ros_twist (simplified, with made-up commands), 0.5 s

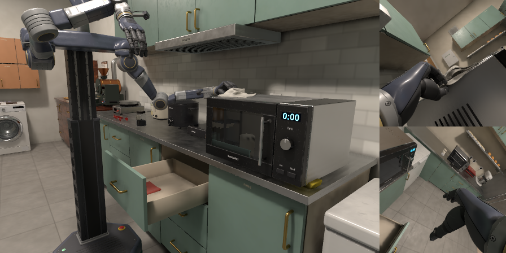R 538 61 1362, 0 0 -100, 100 0 0, 96, tips 15 -12 123, 21 106 124, 4 106 125, -13 107 122, -28 104 102. L 527 598 1192, 88 -9 -47, -47 5 -88, 4, tips 15 -36 124, 21 -56 125, 4 -54 126, -12 -54 122, -28 -53 110. Camera 1411 -347 1271, -78 59 -19, 60 80 0

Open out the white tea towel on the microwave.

right_twist: {linear: {x: 0.000, y: 0.000, z: 0.000}, angular: {x: 0.00, y: 0.00, z: 0.00}}
right_gripper: {position: 0.096}
right_thumb: {thumb_x: 0.000, thumb_y: 0.000, thumb_z: 0.000}
right_index: {index_x: 0.000, index_y: 0.000, index_z: 0.000}
right_middle: {middle_x: 0.000, middle_y: 0.000, middle_z: 0.000}
right_ring: {ring_x: 0.000, ring_y: 0.000, ring_z: 0.000}
right_little: {little_x: 0.000, little_y: 0.000, little_z: 0.000}
left_twist: {linear: {x: 0.000, y: -0.001, z: 0.026}, angular: {x: 0.00, y: 0.00, z: 0.00}}
left_gripper: {position: 0.001}
left_thumb: {thumb_x: -0.002, thumb_y: -0.011, thumb_z: 0.000}
left_index: {index_x: 0.000, index_y: 0.016, index_z: -0.001}
left_middle: {middle_x: 0.000, middle_y: 0.009, middle_z: 0.000}
left_ring: {ring_x: 0.000, ring_y: 0.009, ring_z: 0.000}
left_little: {little_x: 0.000, little_y: 0.004, little_z: 0.000}
